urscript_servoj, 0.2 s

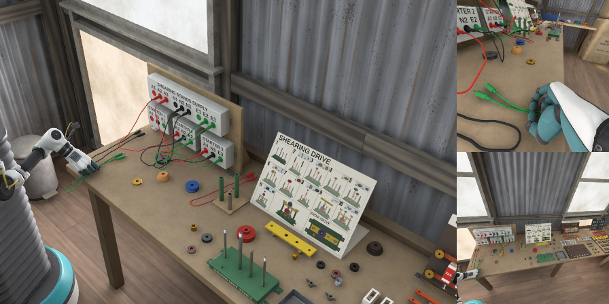R joints -23 12 115 -35 -89 129, 271 -414 -2, 44 -21 -87, -42 -91 1, 0, tips 18 36 106, 22 51 108, 6 45 63, -10 43 56, -22 42 51. Torso joints 397. Base. Camera -1045 -1499 1271, 76 28 -59, 34 -94 0
servoj([-0.3960, 0.2063, 2.0084, -0.6162, -1.5482, 2.2582])
rq_move(255)
set_thumb([0.018, 0.036, 0.106])
set_index([0.022, 0.051, 0.108])
set_middle([0.006, 0.045, 0.063])
set_ring([-0.010, 0.043, 0.056])
set_little([-0.022, 0.042, 0.051])
set_torso([0.397])
set_base([0.000, 0.000, 0.0000])

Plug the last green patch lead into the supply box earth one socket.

servoj([-0.3824, 0.2242, 2.0383, -0.6005, -1.5850, 2.2377])
set_thumb([0.018, 0.035, 0.106])
set_index([0.019, 0.058, 0.108])
set_middle([0.006, 0.043, 0.071])
set_ring([-0.010, 0.041, 0.064])
set_little([-0.021, 0.040, 0.057])
